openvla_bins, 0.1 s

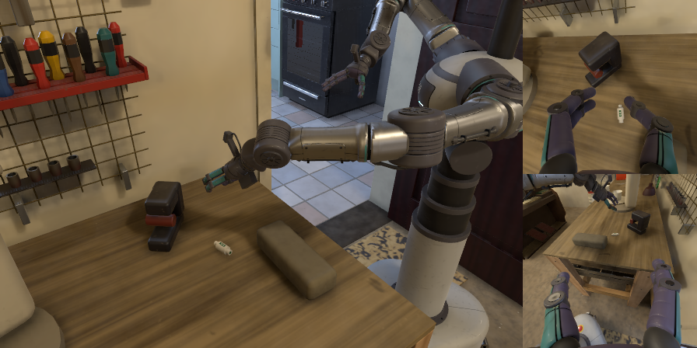R 199 -206 960, -57 74 -35, -77 -33 54, 83, tips 0 -50 96, 8 49 97, -8 49 97. L -85 19 756, -61 39 69, 70 -13 70, 29, tips 0 21 96, 8 -20 97, -8 -20 97. Camera 588, -2 -84 -54

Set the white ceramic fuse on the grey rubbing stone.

128 134 131 128 128 128 255 128 128 128 128 128 128 128 128 128 128 133 131 128 128 128 91 128 128 128 128 128 128 128 128 128
